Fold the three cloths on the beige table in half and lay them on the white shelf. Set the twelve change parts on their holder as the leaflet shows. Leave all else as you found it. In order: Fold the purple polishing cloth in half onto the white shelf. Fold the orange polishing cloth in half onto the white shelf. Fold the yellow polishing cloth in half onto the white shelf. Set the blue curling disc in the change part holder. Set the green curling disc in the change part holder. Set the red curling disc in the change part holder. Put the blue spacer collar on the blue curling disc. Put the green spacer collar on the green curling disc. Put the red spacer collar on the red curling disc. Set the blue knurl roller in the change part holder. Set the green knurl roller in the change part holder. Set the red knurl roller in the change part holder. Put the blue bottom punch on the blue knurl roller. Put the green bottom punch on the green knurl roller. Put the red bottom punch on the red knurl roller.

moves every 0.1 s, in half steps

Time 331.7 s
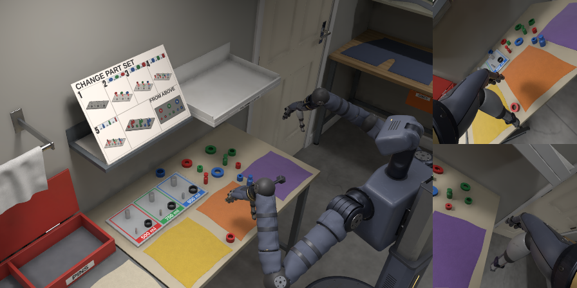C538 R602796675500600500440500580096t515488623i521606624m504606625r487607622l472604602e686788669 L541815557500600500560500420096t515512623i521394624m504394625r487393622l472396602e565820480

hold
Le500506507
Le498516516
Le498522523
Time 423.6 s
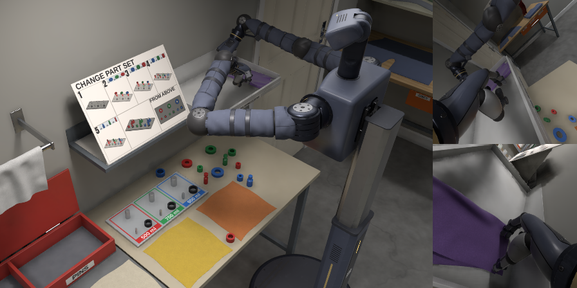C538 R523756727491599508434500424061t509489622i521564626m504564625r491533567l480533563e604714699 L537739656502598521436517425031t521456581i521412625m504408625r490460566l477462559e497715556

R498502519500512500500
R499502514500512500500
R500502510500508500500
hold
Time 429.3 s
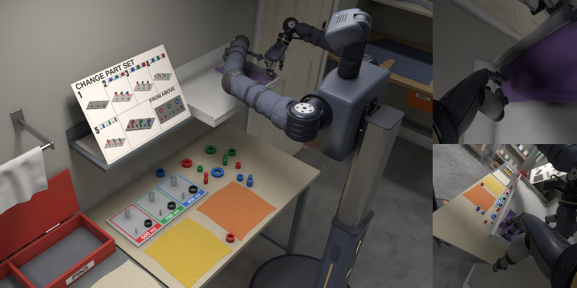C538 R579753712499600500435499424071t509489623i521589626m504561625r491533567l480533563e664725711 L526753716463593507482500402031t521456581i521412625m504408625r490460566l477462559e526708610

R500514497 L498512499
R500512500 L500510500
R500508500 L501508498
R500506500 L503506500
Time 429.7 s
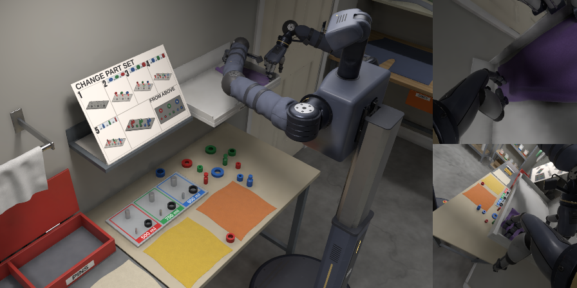C538 R579756712499600500435499424071t509489623i521589626m504560625r491533567l480533563e665726711 L526755716463593507482500402031t521456581i521412625m504408625r490460566l477462559e526709610

L500504500
hold
hold
Ri500493500
Ri500486500
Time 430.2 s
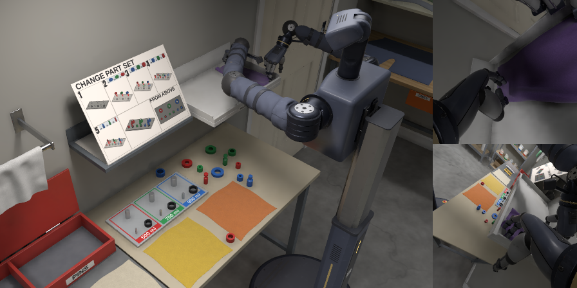C538 R579756712499600500435499424070t509489623i521588626m504560625r491533567l480533563e665726711 L526756716463593507482501402031t521456581i521412625m504408625r490460566l477462559e526710610

Ri501490501
Ri501491501
Ri500491501
Ri500490500
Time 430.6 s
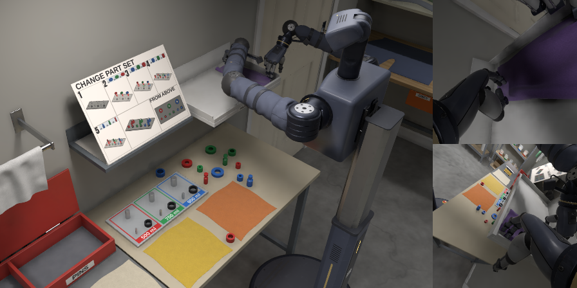C538 R579756711499600499435499424065t509489623i522576627m504560625r491533567l480533563e665726711 L526756716463593507482501402031t521456581i521412625m504408625r490460566l477462559e526710610

Ri499489500
Ri499488499
Ri499489499
hold
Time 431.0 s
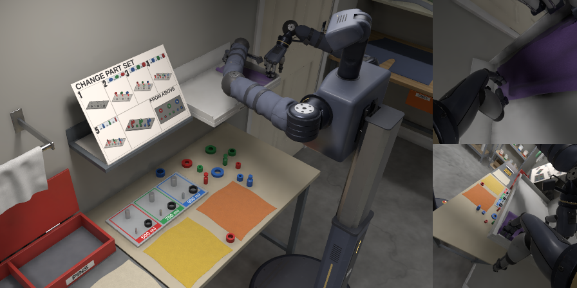C538 R579756711499600499435499424058t509489623i521564626m504560625r491533567l480533563e665726711 L526756716463593507482501402031t521456581i521412625m504408625r490460566l477462559e526710610

Ri500496499m500501500
hold
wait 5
R500484500 L500484497
R501464498 L500466490
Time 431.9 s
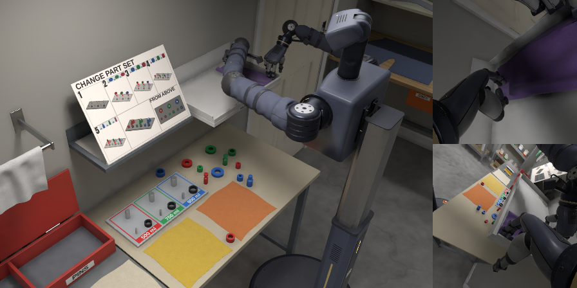C538 R579755712499600500435499424057t509489622i521560626m504560625r491533567l480533563e665726711 L526754716463593507482500402031t521456581i521412625m504408625r490460566l477462559e526709610

R501450496 L503454472
R500448490 L507452450
R504456485 L509458434
R505468484 L510468427500500497500
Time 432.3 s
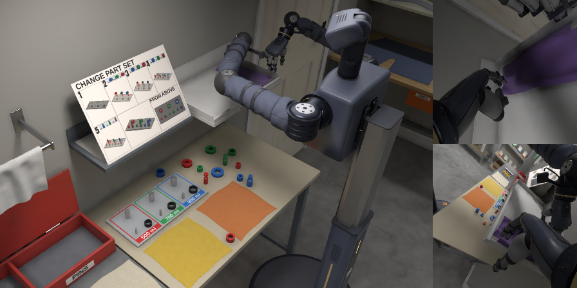C538 R579744710499600500435499424057t509489622i521560625m504561625r491533567l480533563e664723712 L527745706463593507482500402031t521456581i521412625m504408625r490460566l477462559e518704603

R509476484 L508476426499500494500e453484442
R512482484e512486501 L510482427497500490500
R516486482 L510486427496500489500
R518488479 L509484424496500489500
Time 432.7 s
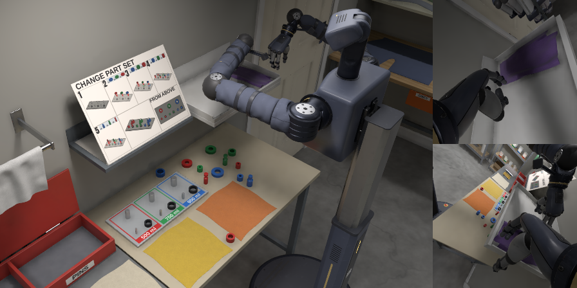C538 R582740707499600500435500424057t509489622i521560625m504561625r491533567l480533563e666721712 L529740690468595507482501402031t521456581i521412625m504408625r490460566l477462559e508702590

R522490477 L509488422497500490500
R522490474 L509490422497500490500
R525492474 L508494423496500489500
R526496475 L507494428497500490500
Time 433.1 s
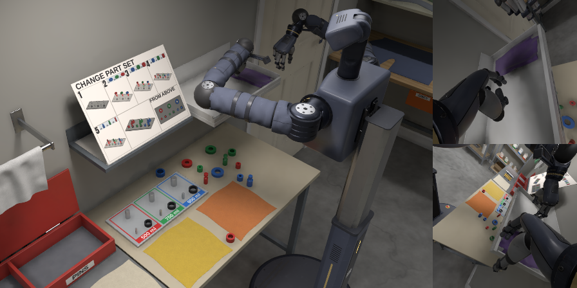C538 R587738701499600500435500424057t509489622i521560625m504561625r491533567l480533563e672719711 L531738673475597505482500402031t521456581i521412625m504408625r490460566l477462559e501702577

R524498478 L506496439499500492500
R518500483 L505500456498500493500
R509500492 L504500478
hold
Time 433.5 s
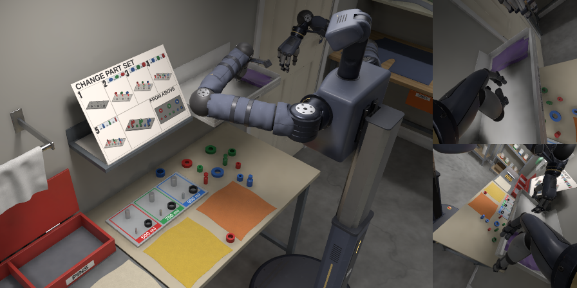C538 R591738697499600500435500424057t509489622i521560625m504561625r491533567l480533563e676718710 L533738663479598504482501402031t521456581i521412625m504408625r490460566l477462559e499703569

R499500502
hold
hold
Lt500499507i500497500m500499500r500500501
